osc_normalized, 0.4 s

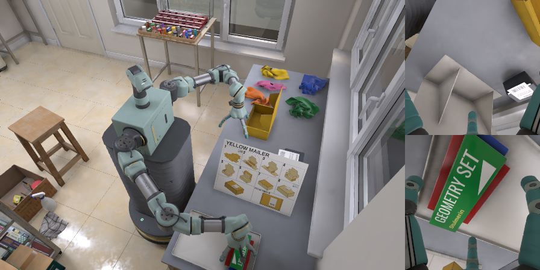R 616 -334 810, 0 0 -100, -100 0 0, 142, tips 0 -85 145, 73 42 145, -74 43 145. L 439 263 940, 10 -11 -99, 29 95 -8, 142, tips 0 102 133, 88 -51 134, -88 -51 134. Base. Camera 660 -761 2036, -27 61 -75, 93 37 -3

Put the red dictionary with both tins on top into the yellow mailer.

[0.000, 0.002, -0.163, 0.000, 0.000, 0.000, -1.00, 0.000, 0.000, 0.000, 0.000, 0.000, 0.000, 0.000, 0.000, 0.000, 0.000, 0.000, 0.000, 0.000, 0.000, 0.000, -1.00, 0.000, 0.000, 0.000, 0.000, 0.000, 0.000, 0.000, 0.000, 0.000, 0.000, 0.000, 0.000]
